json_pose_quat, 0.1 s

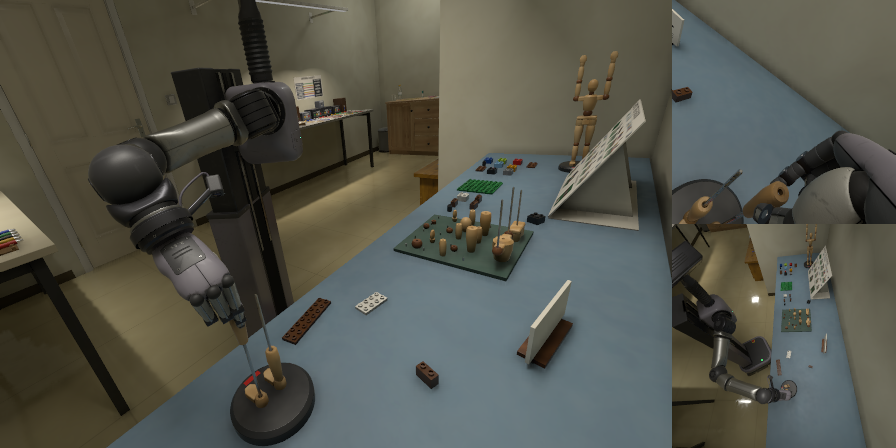R 222 -648 901, 7 18 -98, 77 -63 -6, 6, tips 13 26 104, 13 52 105, 6 38 54, -9 36 48. Base. Camera 432 -921 1143, -22 89 -40, 98 19 -12
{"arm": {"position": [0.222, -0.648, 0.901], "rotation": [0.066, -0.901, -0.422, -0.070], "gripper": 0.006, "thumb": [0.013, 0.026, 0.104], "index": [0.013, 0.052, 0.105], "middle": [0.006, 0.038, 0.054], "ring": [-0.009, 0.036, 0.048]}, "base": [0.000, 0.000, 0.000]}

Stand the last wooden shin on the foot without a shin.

{"arm": {"position": [0.222, -0.648, 0.865], "rotation": [0.079, -0.898, -0.422, -0.095], "gripper": 0.000, "thumb": [0.014, 0.031, 0.102], "index": [0.013, 0.046, 0.104]}}
